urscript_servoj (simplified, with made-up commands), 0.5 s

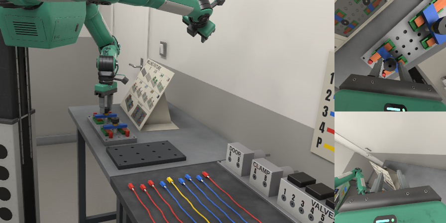R joints 94 32 -99 90 -35 39 -28, 630 41 449, -3 88 -48, 83 -25 -51, 40. L joints 9 50 -68 136 25 -90 58, 226 193 80, 0 1 -100, -28 -96 0, 46. Torso joints 915. Base. Camera 727 -1286 549, -14 95 -29, 98 16 6
right: servoj([1.6397, 0.5512, -1.7312, 1.5721, -0.6102, 0.6759, -0.4809])
right: rq_move(163)
left: servoj([0.1493, 0.8786, -1.1918, 2.3656, 0.4332, -1.5704, 1.0199])
left: rq_move(149)
set_torso([0.915])
set_base([0.000, 0.000, 0.0000])

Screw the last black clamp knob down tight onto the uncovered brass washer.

right: servoj([1.6364, 0.5498, -1.7309, 1.5681, -0.6100, 0.6770, -0.4840])
left: servoj([0.0410, 0.8485, -1.0704, 2.3611, 0.4077, -1.5917, 1.4305])
left: rq_move(193)
set_torso([0.916])
set_base([0.000, 0.000, -0.0003])
